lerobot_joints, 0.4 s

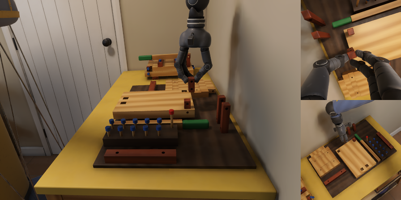R joints 89 31 -116 75 -67 7 -10, 868 -283 157, -6 -2 -100, -82 57 4, 7, tips 0 -16 176, 15 20 179, -15 7 175. Torso joints 925. Base. Camera 606 -980 394, 12 91 -40, 98 -17 -8
{"j1.pos": 88.8, "j2.pos": 31.1, "j3.pos": -116.2, "j4.pos": 75.0, "j5.pos": -67.0, "j6.pos": 7.1, "j7.pos": -9.9, "grip.pos": 5, "thumb_x.pos": 0.0, "thumb_y.pos": -15.7, "thumb_z.pos": 175.9, "index_x.pos": 15.2, "index_y.pos": 20.4, "index_z.pos": 178.6, "middle_x.pos": -15.2, "middle_y.pos": 7.4, "middle_z.pos": 175.0, "t1.pos": 924.8, "forward.pos": 0.0, "left.pos": 0.0, "turn_left.pos": 0.0}

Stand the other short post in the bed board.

{"j1.pos": 86.7, "j2.pos": 24.0, "j3.pos": -114.8, "j4.pos": 71.5, "j5.pos": -67.9, "j6.pos": 8.0, "j7.pos": -2.2, "grip.pos": 0, "thumb_x.pos": 0.0, "thumb_y.pos": -9.7, "thumb_z.pos": 173.8, "index_x.pos": 15.2, "index_y.pos": 8.3, "index_z.pos": 174.5, "middle_x.pos": -15.2, "middle_y.pos": 9.0, "middle_z.pos": 175.5, "t1.pos": 923.6, "forward.pos": 0.0, "left.pos": 0.0, "turn_left.pos": 0.0}
